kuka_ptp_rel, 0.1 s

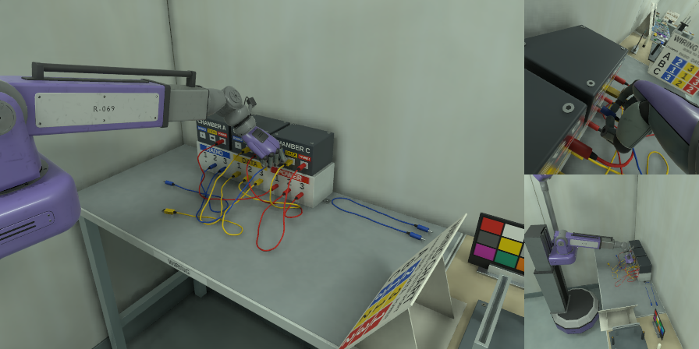R joints -4 77 105 -34 -61 102, 709 -40 882, 27 14 -95, 20 -98 -9, 0, tips 19 36 104, 19 59 104, 7 32 73, -8 29 66, -17 31 59. Torso joints 714. Base. Camera -87 -808 1423, 62 63 -46, 71 -71 -2

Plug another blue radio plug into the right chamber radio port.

PTP_REL {A1 -0.02, A2 0.11, A3 0.0, A4 0.03, A5 -0.10, A6 -0.05}
SET_index({index_x 0.1, index_y -1.1, index_z -0.6})
